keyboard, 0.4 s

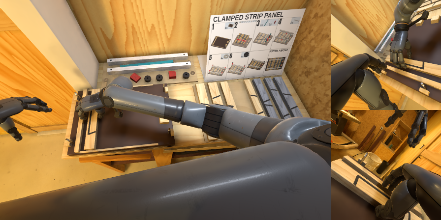R -315 619 285, -31 95 -6, -94 -31 -12, 45, tips 17 16 124, 26 78 125, 6 77 124, -15 78 121. L -443 486 201, 0 100 1, -44 1 -90, 96, tips 17 13 122, 29 -106 123, 6 -107 125, -18 -107 121. Base. Head -12 63. Camera 675, 0 89 45, 100 0 0

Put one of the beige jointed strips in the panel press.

R> a24 r1 s3 e1 j2
